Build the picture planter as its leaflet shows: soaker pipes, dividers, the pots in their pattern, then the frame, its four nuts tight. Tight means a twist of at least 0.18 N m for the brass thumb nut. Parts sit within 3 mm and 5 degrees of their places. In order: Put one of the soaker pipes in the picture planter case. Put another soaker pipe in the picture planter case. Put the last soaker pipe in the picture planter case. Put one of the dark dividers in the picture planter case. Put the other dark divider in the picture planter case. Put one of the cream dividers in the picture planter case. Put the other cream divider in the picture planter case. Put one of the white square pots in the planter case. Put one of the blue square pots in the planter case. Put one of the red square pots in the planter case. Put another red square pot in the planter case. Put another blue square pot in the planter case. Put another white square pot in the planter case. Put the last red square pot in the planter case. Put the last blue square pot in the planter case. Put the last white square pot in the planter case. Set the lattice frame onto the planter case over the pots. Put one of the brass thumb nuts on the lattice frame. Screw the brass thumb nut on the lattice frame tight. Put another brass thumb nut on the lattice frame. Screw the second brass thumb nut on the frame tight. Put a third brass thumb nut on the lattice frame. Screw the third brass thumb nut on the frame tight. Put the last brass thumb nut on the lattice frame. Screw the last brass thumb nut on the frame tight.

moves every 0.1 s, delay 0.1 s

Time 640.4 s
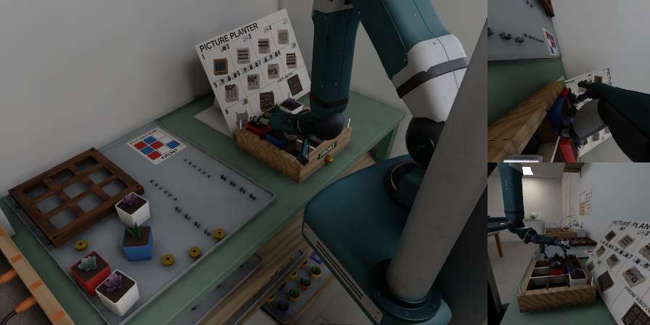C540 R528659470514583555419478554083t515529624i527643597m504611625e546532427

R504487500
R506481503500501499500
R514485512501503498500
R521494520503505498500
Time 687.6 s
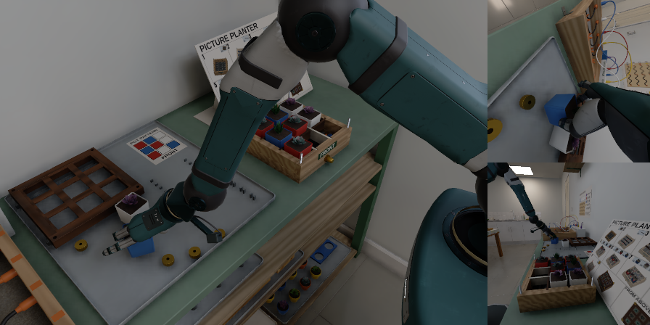C540 R449660388481579558409509458070t517540622i526643597m505607625e523538360

R508445507499502500500
R517449514500504500500
R529462524499507501500
R539476532499510501500
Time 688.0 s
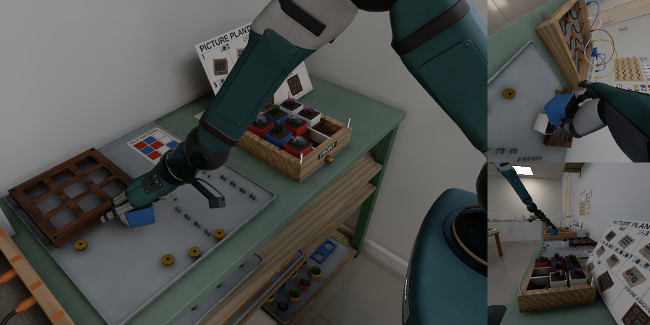C540 R453638392483580558408508463070t517540622i526643597m505607625e535523358

R544488536499512501500
R546494538499512500500
R546498539499513500500
R546499539499513501500
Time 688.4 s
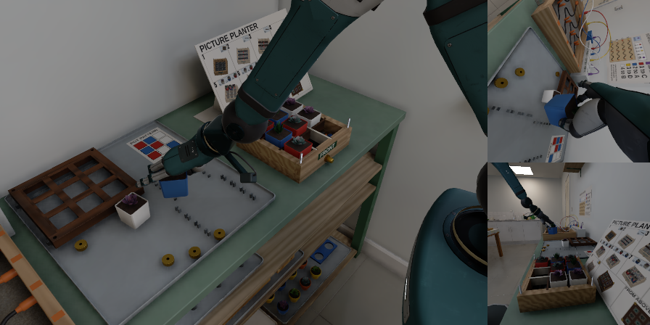C540 R474634408493581558402506480070t517540622i526643597m505607625e549514362

R547500540500514501500
R548500540500514501500
R548500540500514501500
R547500540500514501500
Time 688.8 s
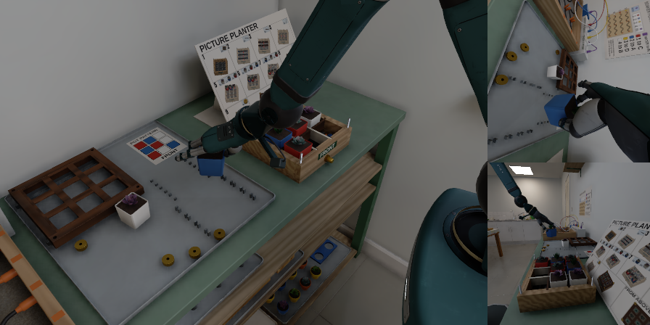C540 R493634423503581558400504500070t517540622i526643597m505607625e556512367

R548500540500515501500
R548500540499515501500
R548500540500515501500
R548500540500515501500
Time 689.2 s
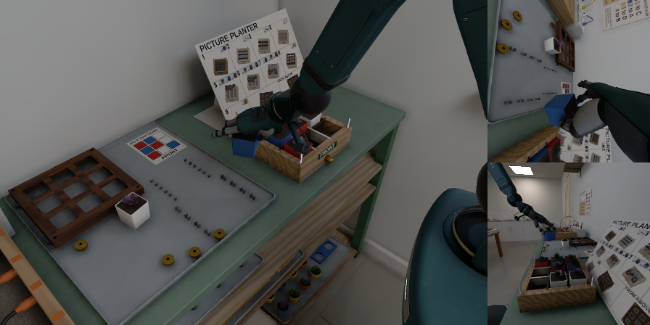C540 R510634437513582555402503518070t517540622i526643597m505607625e561512371

R549500539500515501500
R549500539500515501500
R549500540500515501500
R548500540500514501500
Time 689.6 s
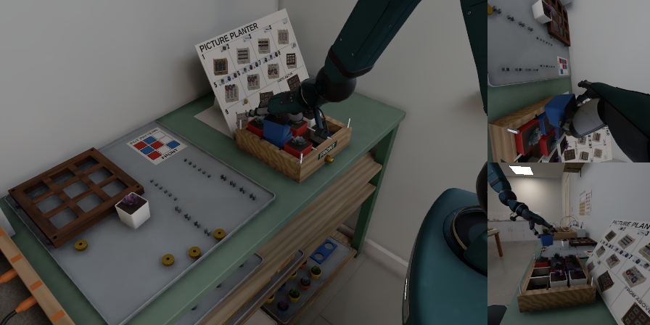C540 R529634452522583551408501539070t517540622i526643597m505607625e568512377

R549500539500514501500
R549500539501514501500
R549503539501513501500
R547507538501513501500
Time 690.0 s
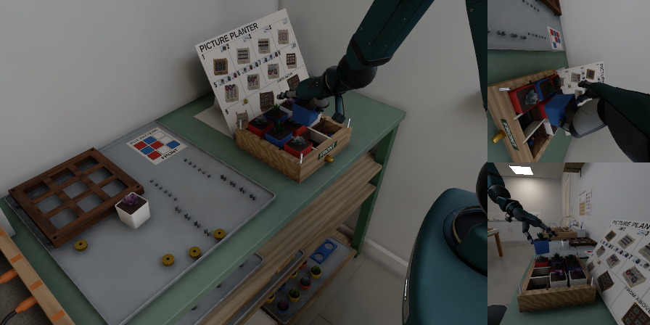C540 R549634467531583546417500556070t517540622i526643597m505607625e574514383

R543518534500511501500
R536528528500509500500
R522534517501505500500
R509533507
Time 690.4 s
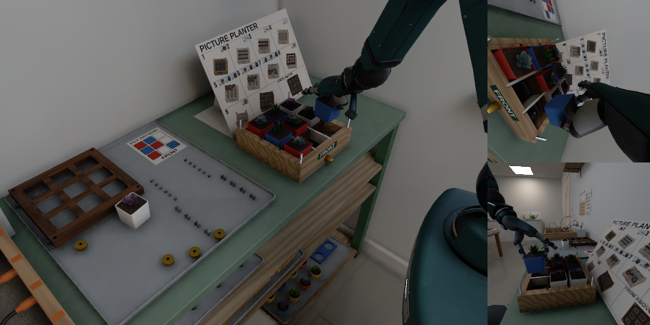C540 R565644480536584540427499568070t517540623i526643597m505607625e579523397

R502521501
R500508500
R500501500
hold
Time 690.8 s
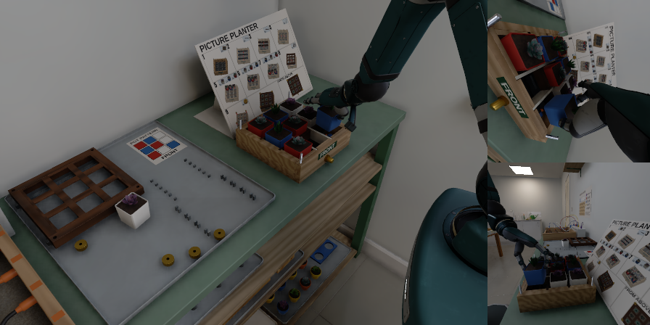C540 R566650481537584541427499568070t517540622i526643597m505607625e578527401

hold
hold
R500510500501499499500
R500521499502498499500
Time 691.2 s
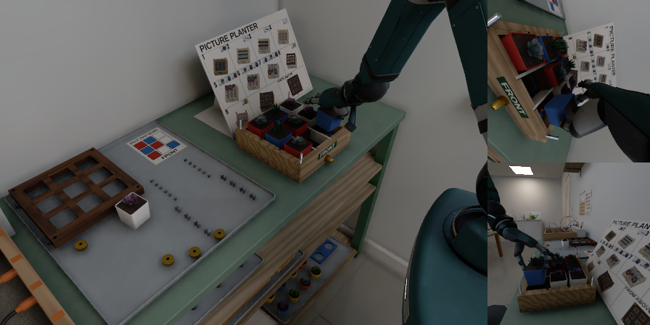C540 R566651481537583542426499568070t517540622i526643597m505607625e578528402

R500525500502499499500
R500522500
R501515500
R501510500
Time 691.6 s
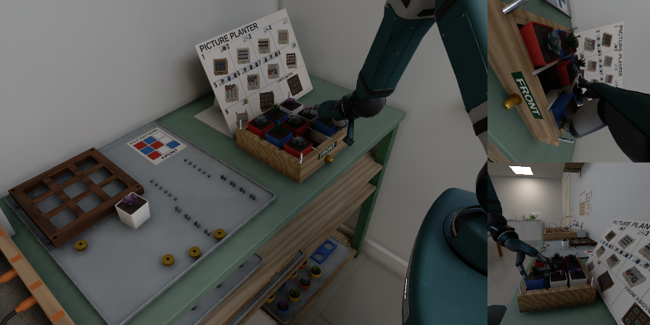C540 R566660481537582543426498567070t517540623i526643597m505607625e577533406

hold
hold
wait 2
Rt498497500m499500501
Rt498498499m498499501
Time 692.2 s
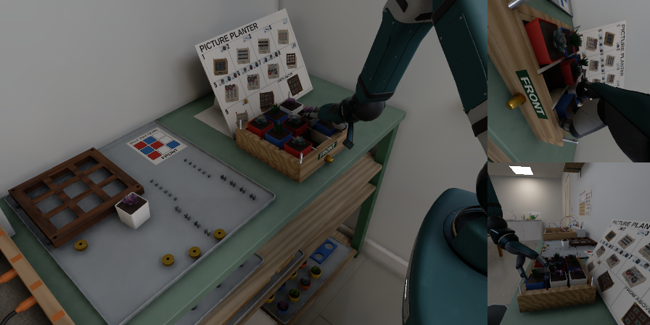C540 R566661481537582543426498567070t516540622i526643597m505608625e577535408

hold
Rt499498499m499498501
R500500500t499495500m500497501
Rt500496501m501497501
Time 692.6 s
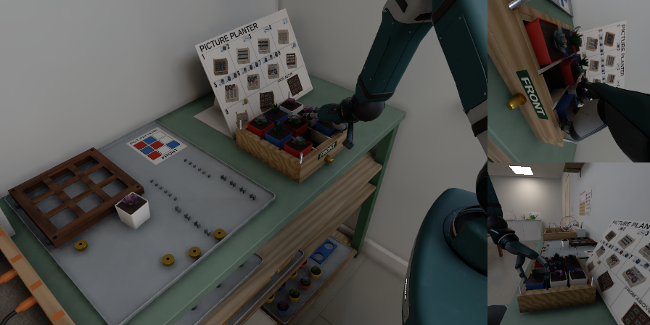C540 R566662481537582543426498567073t515538622i526643597m503608625e577535408

Rm502497500
Rm502499500
Rm502501499
hold
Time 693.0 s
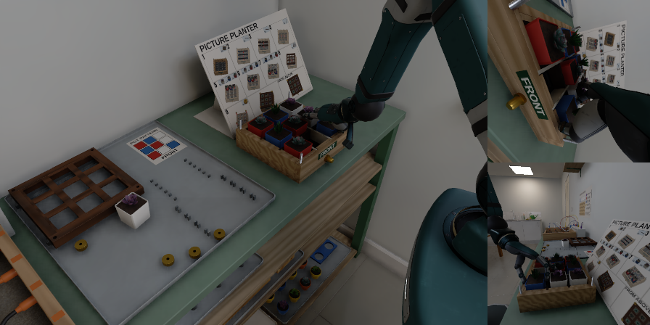C540 R566662481537582543426498567076t514534622i526643597m505607626e577535408

Rm500502499
Rm498501499
Rm497500499
R500500500501500500500m498499500
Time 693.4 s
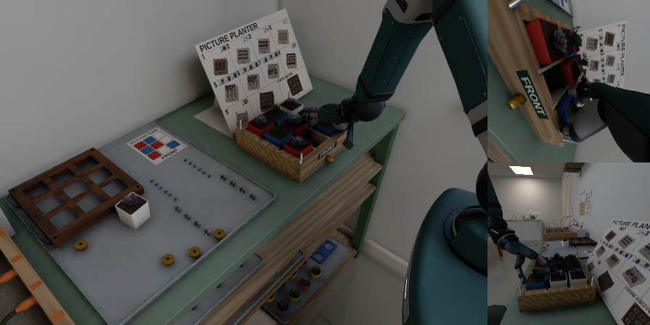C540 R566662481537582543426498567077t515534623i526643597m505609624e577535408

R500498500507500502500m500499501
R500496499513501504500
R499496499515501505500t500499501
R498498500513501504500t500498501
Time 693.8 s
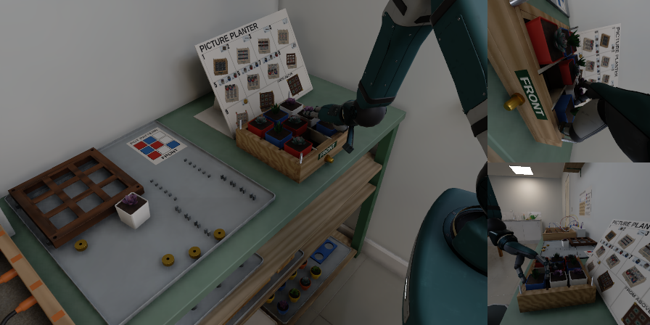C540 R566661481535579551426490567077t515534623i526643597m504609625e577537408

R498500502508500503500t501497501
R498500502t501497501
Rt501497501
R499500501
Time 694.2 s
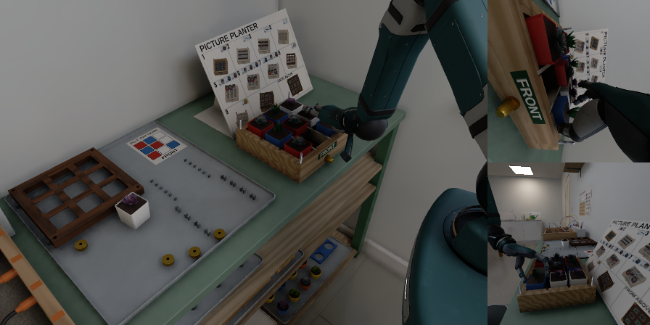C540 R565660482532573560428478565080t515531624i526643597m504608625e576540410

Rt500499500
R500500500
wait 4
R501500499
hold
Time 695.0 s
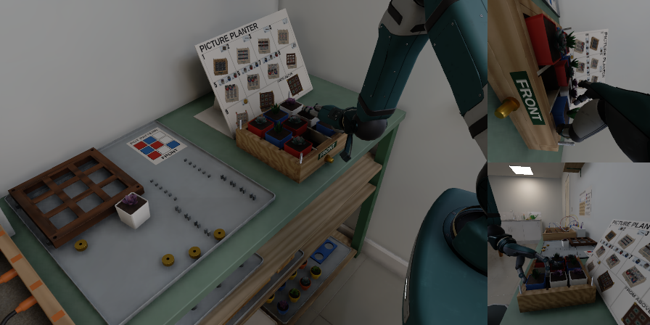C540 R565660482532573560427479565081t515530624i526643597m504608625e576540410

hold
hold
R499500501
R498500502
R498500502
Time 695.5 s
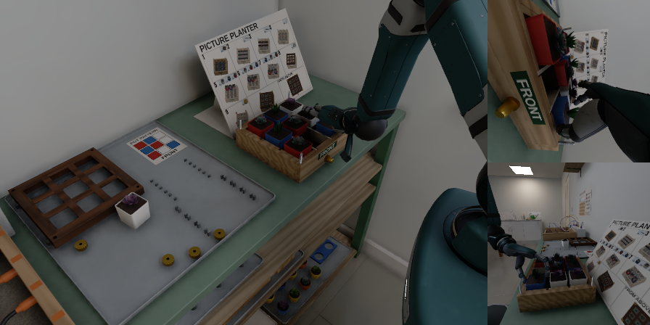C540 R565660482532573560427479565081t515530624i526643597m504608625e576540410

hold
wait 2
R499500500
R498500501
hold
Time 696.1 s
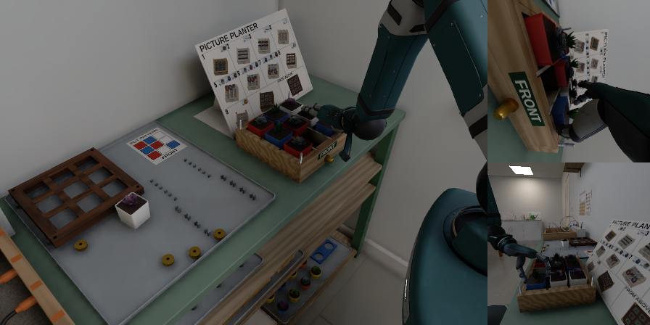C540 R564660482532573560427478565082t515529624i526643597m504608625e576540410

hold
hold
R501486499
R499472496
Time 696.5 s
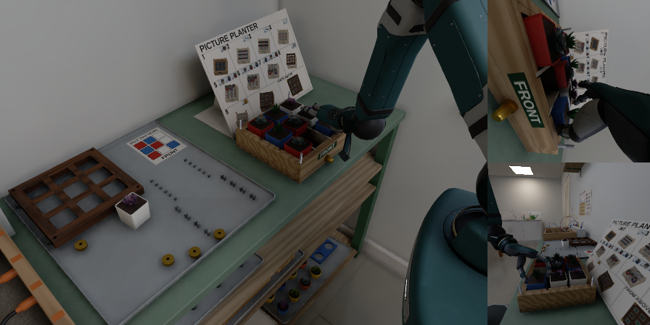C540 R564660483532574560427478565082t515529624i526643597m504608625e576540410

R484470488498498503500
R467477479495496506500
R456486475493495507500
R452492472493495508500
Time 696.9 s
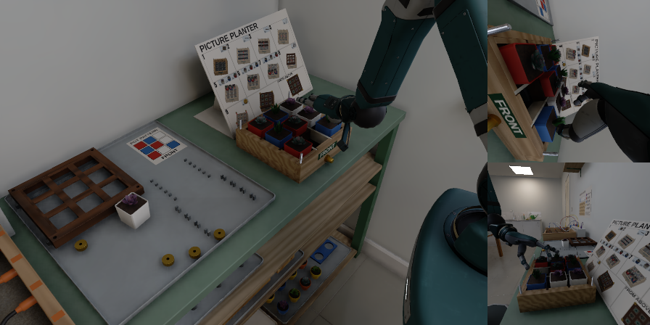C540 R555649476526578558426477564082t515529624i526643597m504608625e572528400

R450497471492495508500
R449499471492494507500
R447499471492494507500
R447499470491495507500
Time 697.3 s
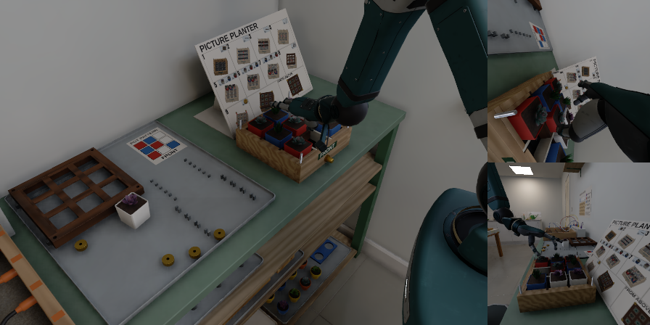C540 R537648466515585551424476561082t515529624i526643597m504608625e566526396

R448499470491495507500
R448499470491495506500
R447499470491495505500
R447499470491495505500
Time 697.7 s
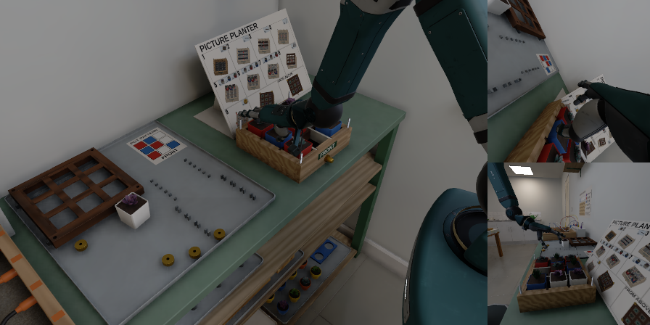C540 R513648452502592539422477558082t515529624i526643597m504608625e556524388

R447500470491495504500
R447500470490496504500
R447499470490496504500
R447499469490497503500
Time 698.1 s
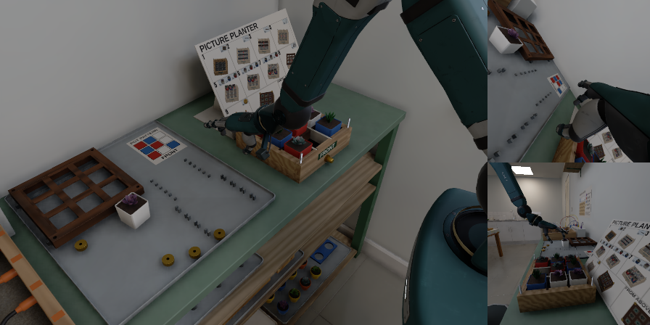C540 R494648441496596528419480556082t515529624i526643597m504608625e550524383

R447500469491497503500
R448500470491497502500
R448499470491498502500
R448500470491499502500
